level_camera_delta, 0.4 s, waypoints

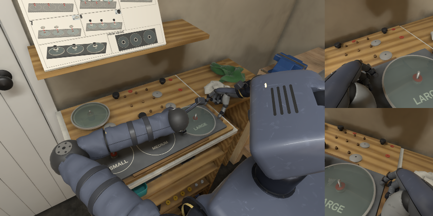R 257 612 667, -36 91 -22, -52 0 85, 54, tips 15 0 124, 15 94 125, 6 43 75, -10 41 66, -21 39 59. L 92 612 565, 36 91 22, 53 0 -85, 54, tips 15 0 124, 15 -94 125, 6 -44 74, -10 -40 66, -21 -39 60. Base. Camera 671, 4 68 73, 100 -5 0

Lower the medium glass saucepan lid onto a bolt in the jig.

R448479499500500500492t499503501i500495501m500500500r500500500l501500500 L450482501500500500491t500495500i500505500m500500500r500500500l500500500 B500500500
